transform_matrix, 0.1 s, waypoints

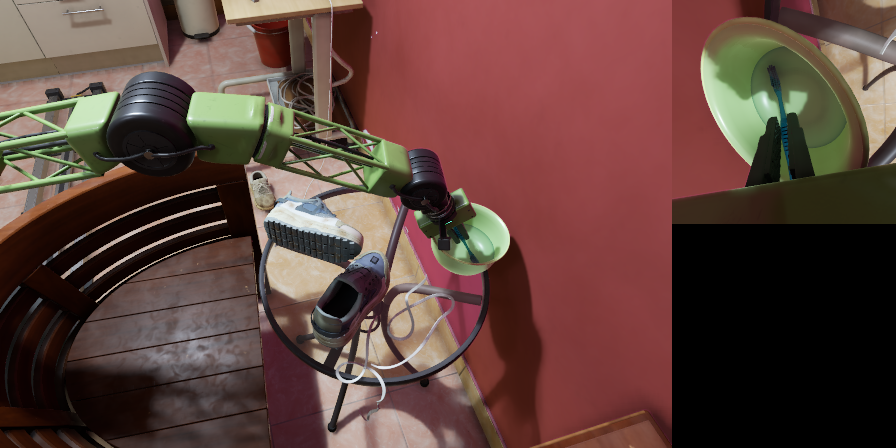R 1306 15 685, 54 2 -84, -83 -11 -54, 10. Base. Camera 984 -539 1470, 4 61 -79, 100 -5 1
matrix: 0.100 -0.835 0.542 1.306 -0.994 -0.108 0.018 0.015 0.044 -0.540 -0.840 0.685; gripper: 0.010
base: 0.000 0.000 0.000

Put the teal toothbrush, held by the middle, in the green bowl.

matrix: 0.100 -0.834 0.543 1.307 -0.994 -0.109 0.016 0.015 0.046 -0.541 -0.840 0.684; gripper: 0.027
